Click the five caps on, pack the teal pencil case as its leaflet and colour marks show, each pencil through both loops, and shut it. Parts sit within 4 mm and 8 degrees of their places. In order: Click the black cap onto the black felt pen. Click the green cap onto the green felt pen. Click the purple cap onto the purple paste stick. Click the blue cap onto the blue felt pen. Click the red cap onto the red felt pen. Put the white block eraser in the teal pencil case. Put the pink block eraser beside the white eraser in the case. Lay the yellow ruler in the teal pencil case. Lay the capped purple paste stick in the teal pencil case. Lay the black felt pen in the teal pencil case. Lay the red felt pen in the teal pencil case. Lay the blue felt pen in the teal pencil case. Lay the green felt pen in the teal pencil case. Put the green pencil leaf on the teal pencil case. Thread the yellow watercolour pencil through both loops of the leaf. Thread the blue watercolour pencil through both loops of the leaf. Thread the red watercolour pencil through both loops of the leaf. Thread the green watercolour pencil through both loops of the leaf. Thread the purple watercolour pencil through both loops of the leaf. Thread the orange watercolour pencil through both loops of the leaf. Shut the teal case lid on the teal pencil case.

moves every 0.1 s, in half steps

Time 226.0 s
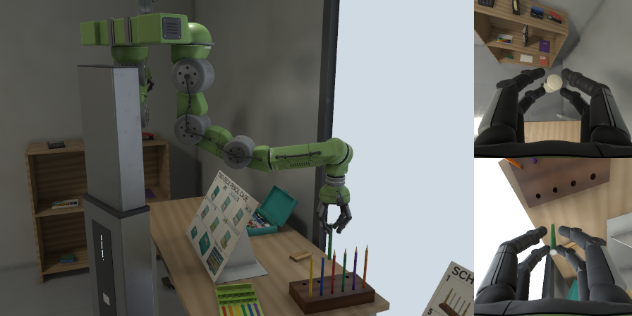C514 R578641570502600507400502498016t519484647i518516647m482512648r482488648e504581581 L384547791490567573590476535025t518521647i518480647m482480647r482520647e395569703

R450506600510492498500
R450502600508494497500
R452500601509496495500
R454498602508496497500
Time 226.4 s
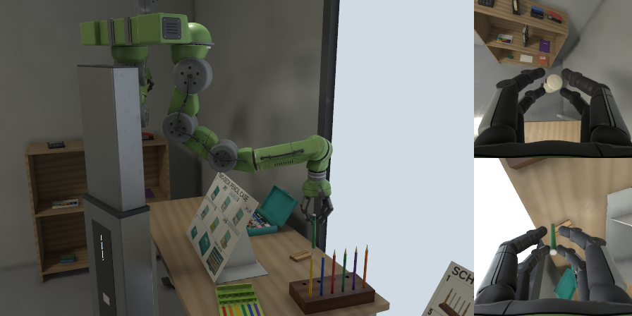C514 R569641591504599512400505495016t519484647i518516647m482512648r482488648e491586588 L384547791490567573590475535025t518521647i518480647m482480647r482520647e395569703

R454496602506498496500
R454494602506498496500
R454492602
R457492601504500497500
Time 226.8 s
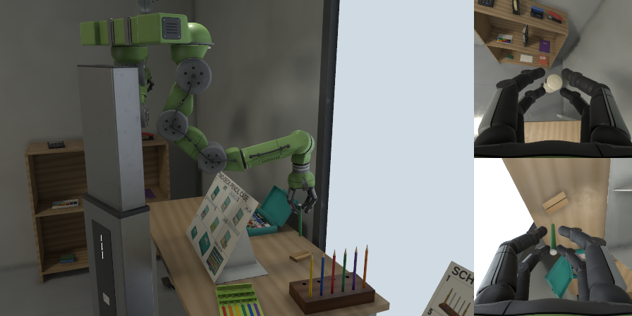C514 R559640612506599514400507494016t519484647i518516647m482512648r482488648e481588591 L384547791490567573590475535025t518521647i518480647m482480647r482520647e395569703

R457492601502500496500
R457494601
R457492601503498499500
R459494602501498498500
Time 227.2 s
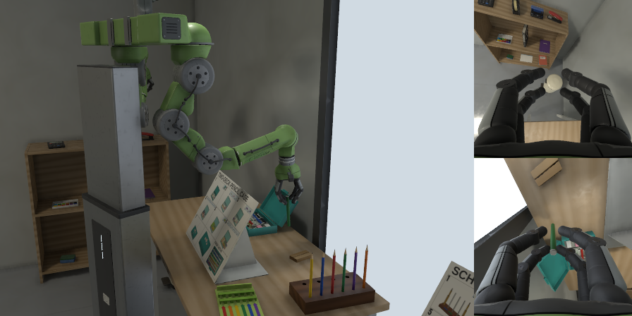C514 R551638633509599514401510493016t519484647i518516647m482512648r482488648e476590593 L384547791490567573590475535025t518521647i518480647m482480647r482520647e395569703

R459494602e499498515
R456494603498498499500e506496520
R454496602498496499500e511496527
R455498600496496500500e517498534
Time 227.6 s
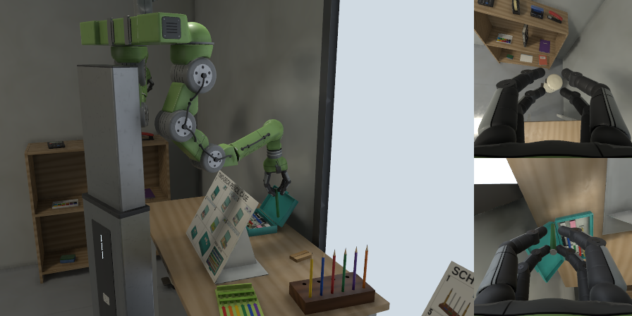C514 R542638654510599512401511491016t519484647i518516647m482512648r482488648e477589597 L384547791490567573590475535025t518521647i518480647m482480647r482520647e395569703

R455500600495494502500e520494542
R454500602495492502500
R455502600495492502500
R452506601494490504500
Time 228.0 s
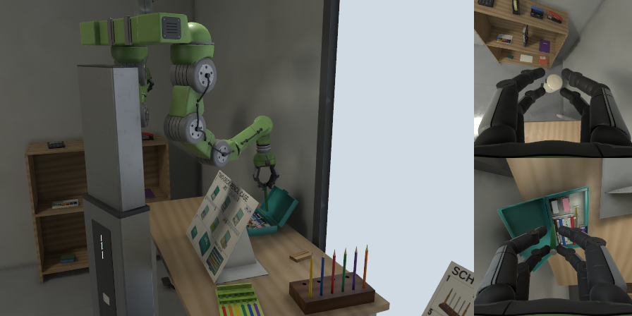C514 R532638675508599507401509486016t519484647i518516647m482512648r482488648e481588608 L384547791490567573590475535025t518521647i518480647m482480647r482520647e395569703

R451508599494490504500
R450510598491488505500
R450512596491486505500
R451516594490484506500
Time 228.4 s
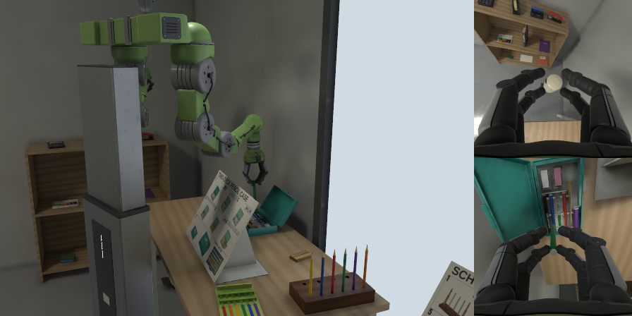C514 R522641695505600500403505477016t519484647i518516647m482512648r482488648e484584624 L384547791490567573590475535025t518521647i518480647m482480647r482520647e395569703

R455518587490482506500
R464514567493486506500
R476508542496490503500
R487504518
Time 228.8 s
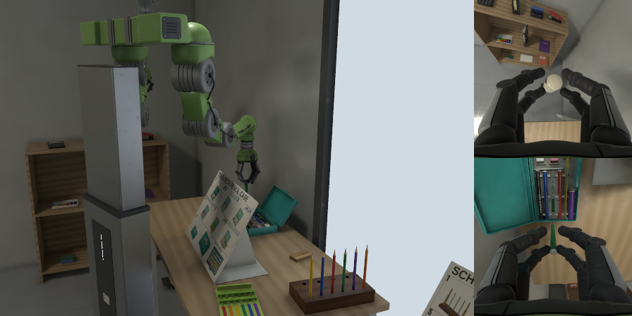C514 R515644708502600494405500468016t519484647i518516647m482512648r482488648e486578638 L384547792490567573590475535025t518521647i518480647m482480647r482520647e395569703

R496500503502498501500
hold
hold
R501498498
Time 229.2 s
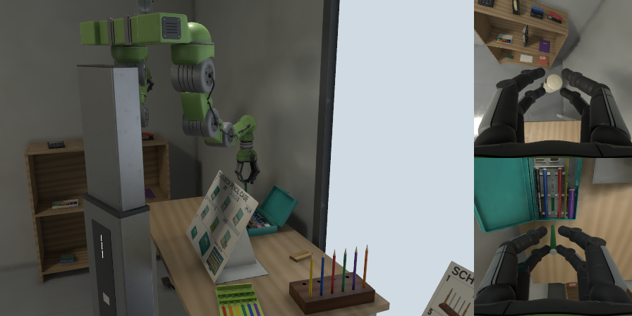C514 R515644708502600495405500468016t519484647i518516647m482512648r482488648e486578639 L384547791490567573590475535025t518521647i518480647m482480647r482520647e395569703

hold
hold
hold
hold
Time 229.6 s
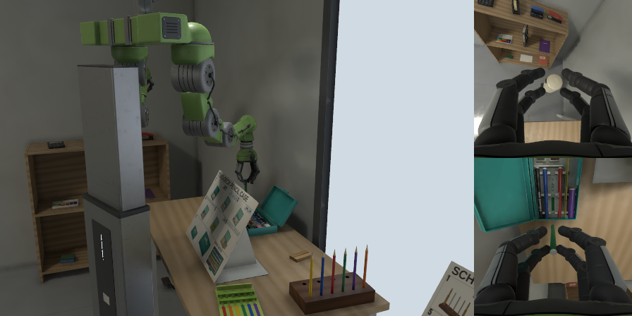C514 R515644708502600495405500468016t519484647i518516647m482512648r482488648e486578639 L384547791490567573590475535025t518521647i518480647m482480647r482520647e395569703

hold
hold
R500498496
R503498495
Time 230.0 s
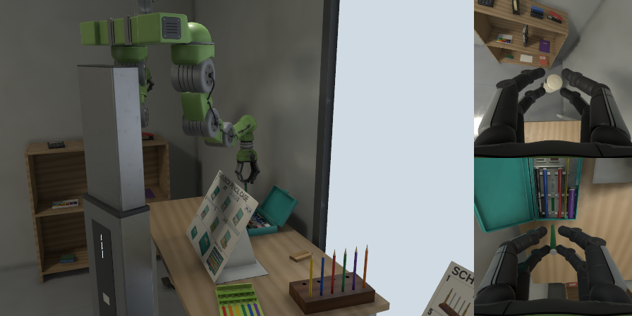C514 R515644708502600495405500468016t519484647i518516647m482512648r482488648e486578639 L384547791490567573590475535025t518521647i518480647m482480647r482520647e395569703

hold
hold
hold
R502520486
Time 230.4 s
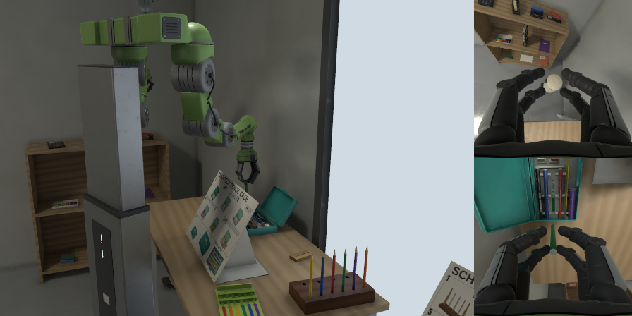C514 R515644708502600495405500468016t519484647i518516647m482512648r482488648e486578639 L384547791490567573590475535025t518521647i518480647m482480647r482520647e395569703

R506540474
R512538455496500498500
R518516442495500497500
R520510434490500498500
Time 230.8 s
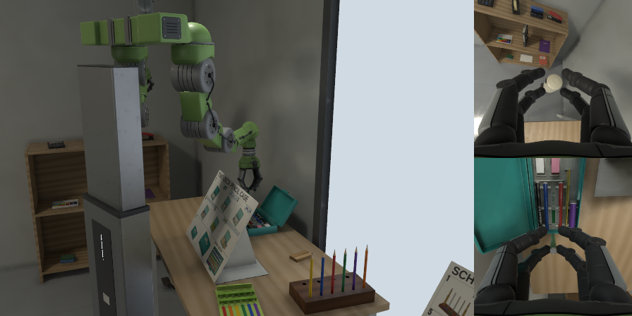C514 R518650699503600492405500468016t519484647i518516647m482512648r482488648e486582633 L384547791490567573590475535025t518521647i518480647m482480647r482520647e395569703

R521516432488500497500
R519524436486500496500
R517532441486500496500
R517542446486500496500
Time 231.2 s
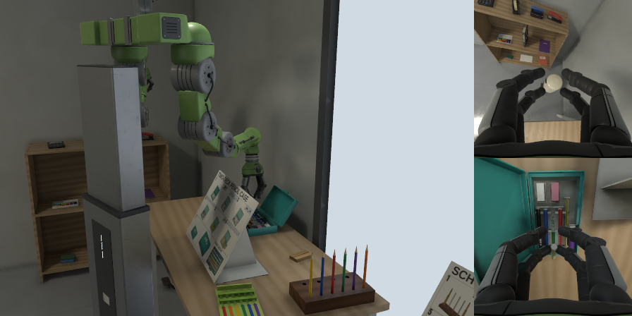C514 R522656686505598484405500468016t519484647i518516647m482511648r482489648e485585628 L384547791490567573590475535025t518521647i518480647m482480647r482520647e395569703

R516550452486500496500
R512556459488500497500
R508558468489500495500
R505556476489500495500
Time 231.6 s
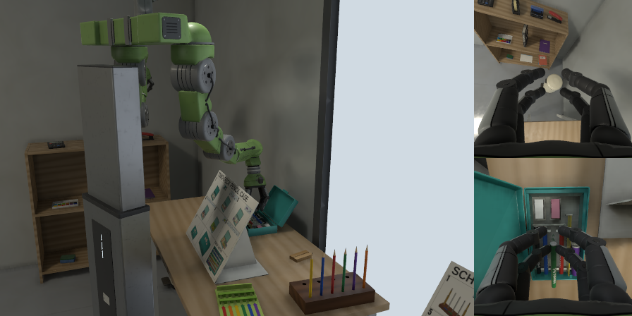C514 R524668679508596475405500468016t519484647i518516647m482511648r482489648e486587627 L384547791490567573590475535025t518521647i518480647m482480647r482520647e395569703

R503548484491500496500
R502528492
hold
hold
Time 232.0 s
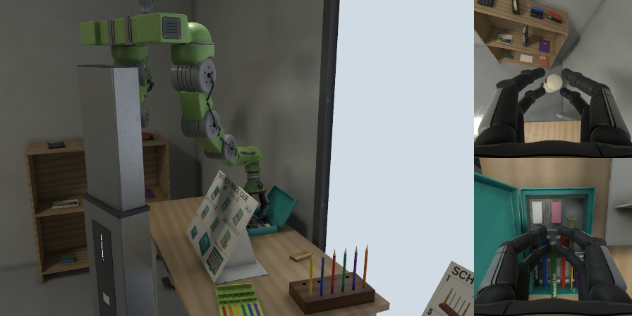C514 R525673677509596472405500468016t519484647i518516647m482511648r482489648e487588629 L384547792490567573590475535025t518521647i518480647m482480647r482520647e395569703

hold
R500498496
hold
hold
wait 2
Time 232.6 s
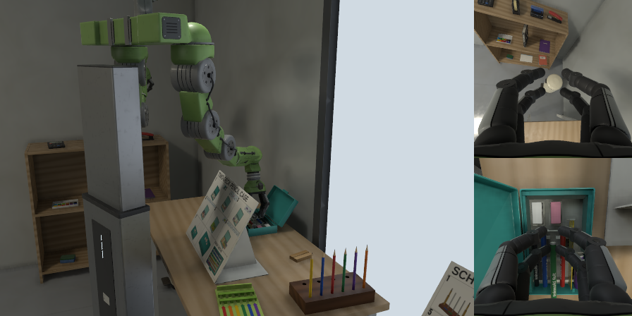C514 R525673677509596472405500468016t519484647i518516647m482511648r482489648e486588629 L384547791490567573590475535025t518521647i518480647m482480647r482520647e395569703

R504502486504500502500
R507504477505500503500
R506504472502500501500
R505502480496500498500
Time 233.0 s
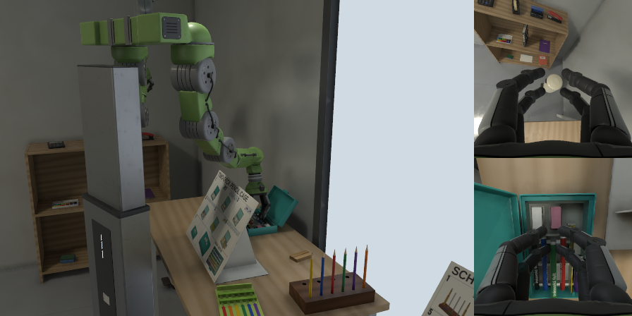C514 R526674674508596474405500468016t519484647i518516647m482511648r482489648e486589625 L384547791490567573590475535025t518521647i518480647m482480647r482520647e395569703

R502508490491500496500
R500514500488500497500
R498516504
R498514504
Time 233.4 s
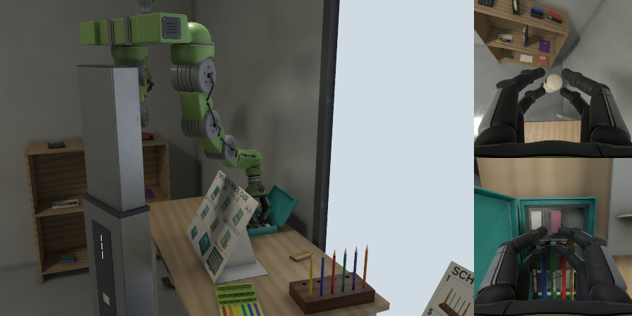C514 R526676674510594468405499468016t519484647i518516647m482511648r482489648e487588630 L384547791490567573590475535025t518521647i518480647m482480647r482520647e395569703

R497508501
R499500502
R498500499
hold
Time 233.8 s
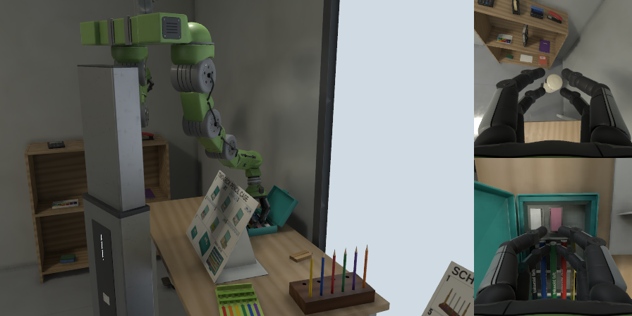C514 R526677674510594468405499468016t519484647i518516647m482511648r482489648e487588631 L384547791490567573590475535025t518521647i518480647m482480647r482520647e395569703

hold
hold
hold
hold
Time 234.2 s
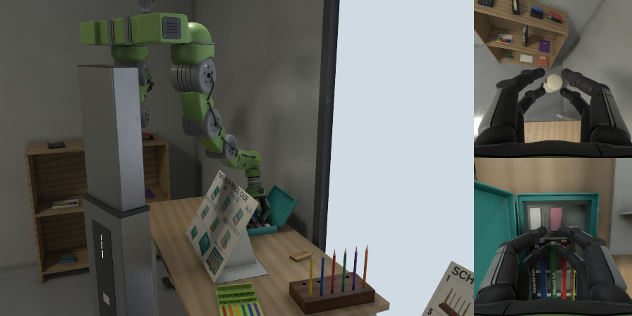C514 R526677674510594468405499468016t519484647i518516647m482511648r482489648e488588631 L384547791490567573590475535025t518521647i518480647m482480647r482520647e395569703

R500498500
hold
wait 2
Rm500505500r500495500
Rm500504499r500496499
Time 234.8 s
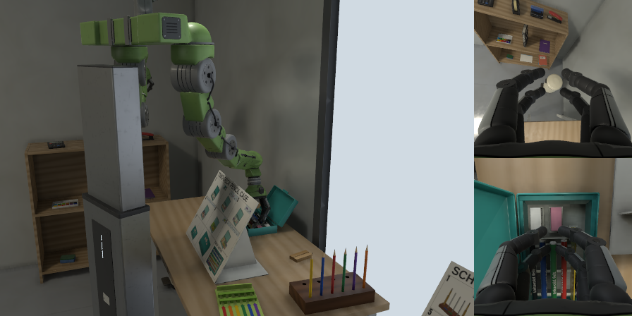C514 R526677674510594468405499468016t519484647i518516647m482512648r482488648e488588631 L384547791490567573590475535025t518521647i518480647m482480647r482520647e395569703

Rm500504499r500496499
Rm500503500r500497500
R500498496m500502500
Rr500499500
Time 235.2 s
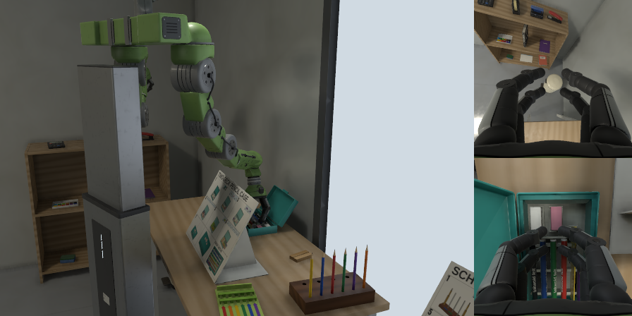C514 R526677675510594468405499468016t519484647i518516647m482516647r482484648e488588631 L384547791490567573590475535025t518521647i518480647m482480647r482520647e395569703

Rr500500499
hold
hold
R499476497t500495500i500505500m500505500r500495500
R502454492501502498500t500489500i500511500m500511500r500489500
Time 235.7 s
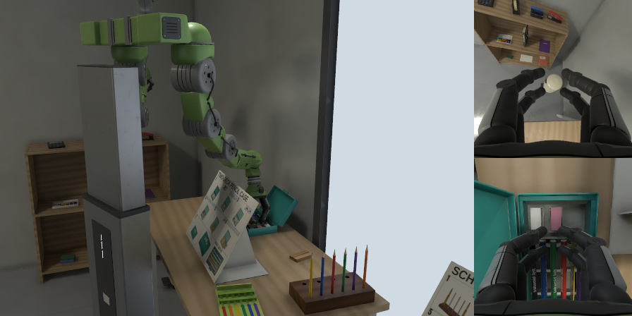C514 R526676675510594468405499468018t519483647i518517647m482517647r482483647e487588630 L384547791490567573590475535025t518521647i518480647m482480647r482520647e395569703

R508446464501510498500t500485500i500516500m500515500r500484500
R515456430500522500500t500484500i500517500m500517500r500483500
R523466405502530501500t500489500
R528472394503534499500
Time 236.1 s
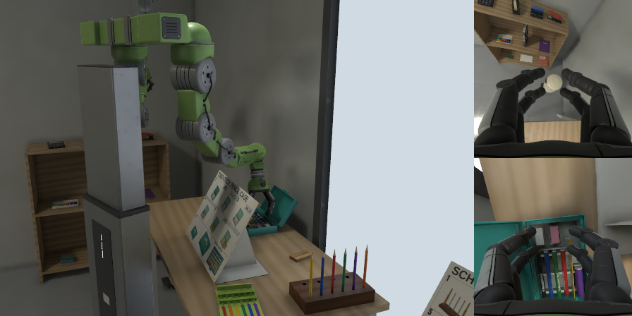C514 R529666664507595469402501480054t519465647i518534647m482534647r482465647e485590619 L383547791490567573590475535025t518521647i518480647m482480647r482520647e395569703

R526476388501534498500
R526478388501536498500
R523482389501534498500
R523482389501534498500
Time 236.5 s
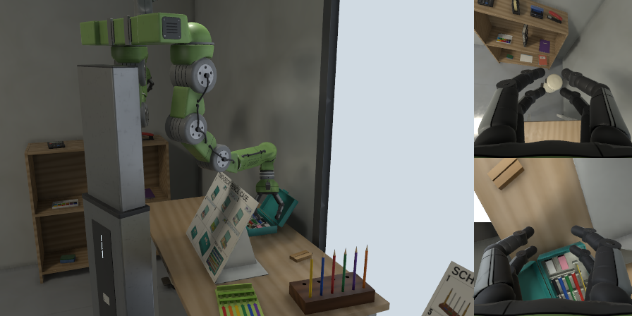C514 R534662642501596471400502504058t519463647i518537647m482537647r482463647e481592605 L384547791490567573590475535025t518521647i518480647m482480647r482520647e395569703

R522484387501534498500
R522486387503534499500
R519490385504534497500
R519492385502534496500
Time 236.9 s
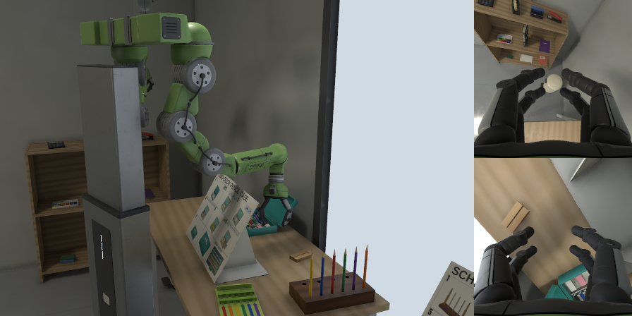C514 R539659620495596474404503527058t519463647i518537647m482537647r482463647e476592595 L384547791490567573590475535025t518521647i518480647m482480647r482520647e395569703

R514494385503534495500
R512496384504534495500
R508500384504532495500
R504504385504532495500
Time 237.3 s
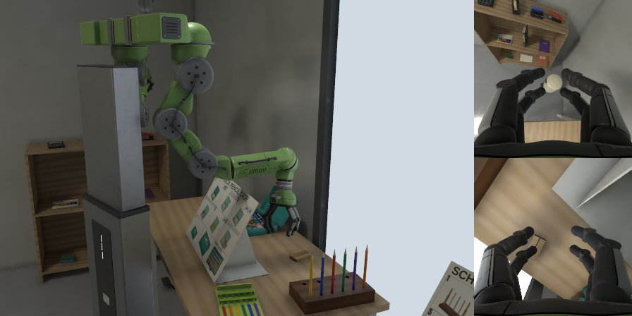C514 R542658597493598479413504549058t519463647i518537647m482537647r482463647e472592591 L384547791490567573590475535025t518521647i518480647m482480647r482520647e395569703

R495510385505534494500
R488512384505534494500
R480516387506534492500
R471520389506536492500
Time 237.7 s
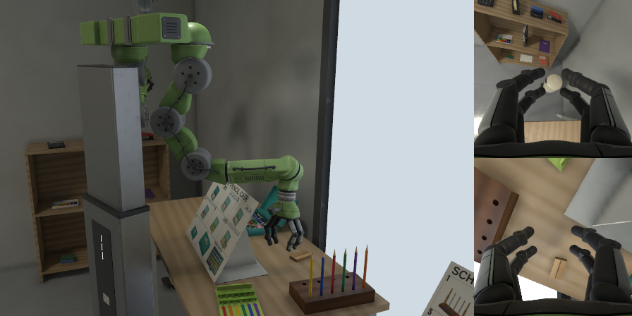C514 R540660574493599486427504568058t519463647i518537647m482537647r482463647e468593590 L384547791490567573590475535025t518521647i518480647m482480647r482520647e395569703

R456524395506536492500
R447524402507536494500
R433526411507536494500
R424526418505538494500
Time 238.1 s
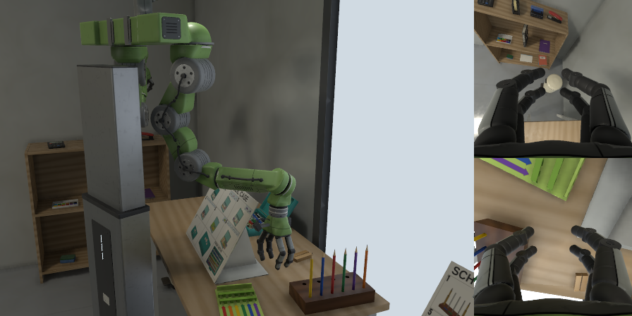C514 R530665555495600494447502584058t519463647i518537647m482537647r482463647e464595591 L384547791490567573590475535025t518521647i518480647m482480647r482520647e395569703

R412526428505538494500
R408522437505538494500
R406518447504536495500
R409516455502534496500
